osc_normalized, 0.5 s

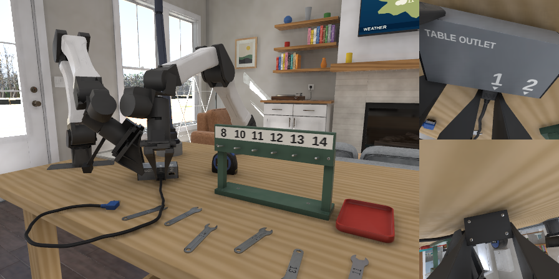R 265 -126 27, 7 78 -63, -99 12 3, 55. L 327 -78 18, 26 -3 -97, 15 99 1, 19. Camera 1012 -165 236, -94 30 -17, 31 95 0

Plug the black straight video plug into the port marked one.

[-0.001, -0.002, -0.001, -0.002, 0.002, -0.003, -0.20, -0.028, 0.006, 0.003, 0.008, 0.021, 0.021, 0.59]
